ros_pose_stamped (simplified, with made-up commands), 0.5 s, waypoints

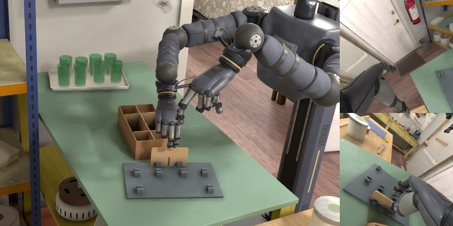R 606 80 901, 3 7 -100, 38 92 8, 18, tips 15 30 124, 24 63 125, 6 64 126, -10 40 66, -21 39 59. L 707 344 1154, 0 0 -100, -100 0 0, 96, tips 15 12 123, 23 -106 124, 6 -106 125, -10 -40 67, -22 -39 60. Base. Camera 1432 1296 1771, -49 -74 -46, -85 51 9
right_pose: {position: {x: 0.6063, y: 0.0795, z: 0.9007}, orientation: {x: 0.194, y: 0.980, z: 0.039, w: 0.010}}
right_gripper: {position: 0.0180}
right_thumb: {thumb_x: 0.0149, thumb_y: 0.0304, thumb_z: 0.1244}
right_index: {index_x: 0.0238, index_y: 0.0631, index_z: 0.1252}
right_middle: {middle_x: 0.0062, middle_y: 0.0636, middle_z: 0.1256}
right_ring: {ring_x: -0.0097, ring_y: 0.0404, ring_z: 0.0657}
right_little: {little_x: -0.0214, little_y: 0.0392, little_z: 0.0594}
left_pose: {position: {x: 0.7072, y: 0.3443, z: 1.1544}, orientation: {x: 0.708, y: -0.707, z: -0.001, w: 0.000}}
left_gripper: {position: 0.0960}
left_thumb: {thumb_x: 0.0152, thumb_y: 0.0123, thumb_z: 0.1230}
left_index: {index_x: 0.0232, index_y: -0.1056, index_z: 0.1243}
left_middle: {middle_x: 0.0060, middle_y: -0.1062, middle_z: 0.1253}
left_ring: {ring_x: -0.0099, ring_y: -0.0403, ring_z: 0.0666}
left_little: {little_x: -0.0217, little_y: -0.0389, little_z: 0.0595}
base: {forward: 0.0000, left: 0.0000, turn_left: 0.000}

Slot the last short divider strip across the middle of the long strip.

right_pose: {position: {x: 0.6064, y: 0.0790, z: 0.8800}, orientation: {x: 0.194, y: 0.980, z: 0.039, w: 0.009}}
right_gripper: {position: 0.0183}
right_thumb: {thumb_x: 0.0148, thumb_y: 0.0304, thumb_z: 0.1243}
right_index: {index_x: 0.0237, index_y: 0.0629, index_z: 0.1252}
right_ring: {ring_x: -0.0097, ring_y: 0.0404, ring_z: 0.0654}
right_little: {little_x: -0.0212, little_y: 0.0392, little_z: 0.0595}
left_pose: {position: {x: 0.7069, y: 0.3444, z: 1.1542}, orientation: {x: 0.708, y: -0.707, z: -0.001, w: 0.000}}
left_thumb: {thumb_x: 0.0151, thumb_y: 0.0120, thumb_z: 0.1231}
left_index: {index_x: 0.0231, index_y: -0.1057, index_z: 0.1242}
left_ring: {ring_x: -0.0099, ring_y: -0.0404, ring_z: 0.0664}
left_little: {little_x: -0.0215, little_y: -0.0389, little_z: 0.0595}
